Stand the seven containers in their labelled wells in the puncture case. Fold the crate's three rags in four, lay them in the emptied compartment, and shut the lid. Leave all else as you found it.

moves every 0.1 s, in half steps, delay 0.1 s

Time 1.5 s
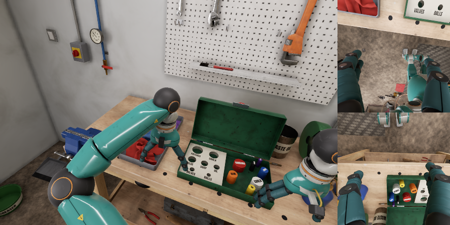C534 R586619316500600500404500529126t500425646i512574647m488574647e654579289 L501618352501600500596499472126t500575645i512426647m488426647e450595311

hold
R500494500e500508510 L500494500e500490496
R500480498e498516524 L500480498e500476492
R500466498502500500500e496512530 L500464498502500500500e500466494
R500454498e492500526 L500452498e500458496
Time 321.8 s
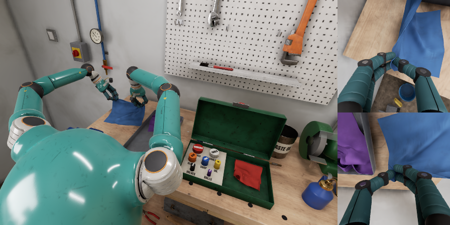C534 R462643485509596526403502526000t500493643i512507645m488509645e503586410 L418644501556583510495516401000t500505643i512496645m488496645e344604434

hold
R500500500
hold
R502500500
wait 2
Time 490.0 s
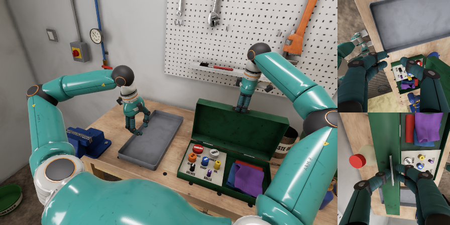C534 R579596410505599513463514408007t500487646i512512647m488511646e599563335 L476615393521597510556480580026t500522645i512479647m488479646e393582386

R496500490
R496500488504500500500
R494500488504500500500
R496500488504500498500e506490486
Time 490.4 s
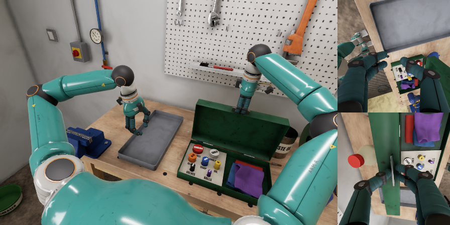C534 R578596408506599516464517408007t500488646i512512647m488511646e601563333 L476615393521597510556480580026t500522645i512479647m488479646e393582386

R496500490504500498500
R496500490
R498500494502500500500
R498500496
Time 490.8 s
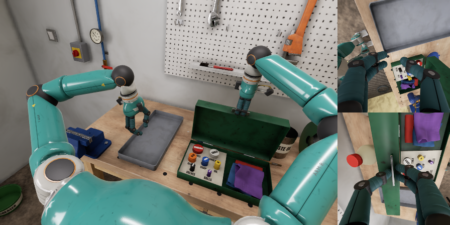C534 R578596405507598519464520409006t500488646i512512647m488511646e603562330 L476615393521597510556480580026t500522645i512479647m488479646e393582386

Rt500500499
hold
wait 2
R500500498t500500501
R498500494502500498500
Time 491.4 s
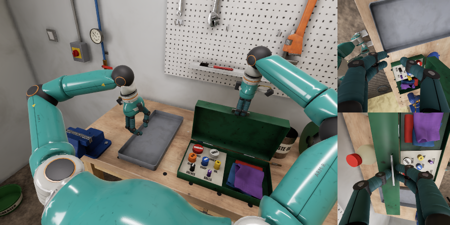C534 R577596405507598519464521409007t500488645i512512647m488511646e603562329 L476615393521597510556480580026t500522645i512479647m488479646e393582386

R496500488504500498500
R494502484506500498500
R492504478508500498500
R490504474510500496500
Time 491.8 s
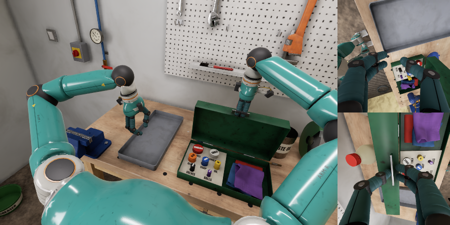C534 R576596403509597522464524410007t500487646i512512647m488511646e605562327 L476615393521597510556480580026t500522645i512479647m488479646e393582386

R490504472510500496500
R488506472510500496500t500501499
R488508472510500496500
R488508470510500496500
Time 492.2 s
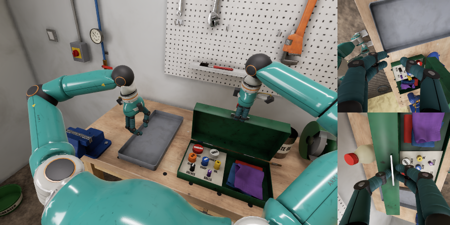C534 R574597397512595530465532412007t500487646i512512647m488511646e609562321 L476615393521597510556480580026t500522645i512479647m488479646e393582386

R490508470510500496500
R490510472510500496500
R490510474510500496500
R490510476510500498500
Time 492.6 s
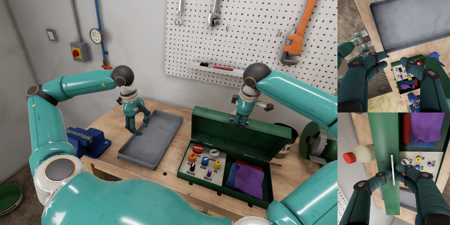C534 R572599391515592537466540415006t500488645i512512647m488511646e612563315 L476615393521597510556480580026t500522645i512479647m488479646e393582386

R490508478508500498500e506496478
R492508482506500498500 Le496494496
R496504488504500498500
R498502494
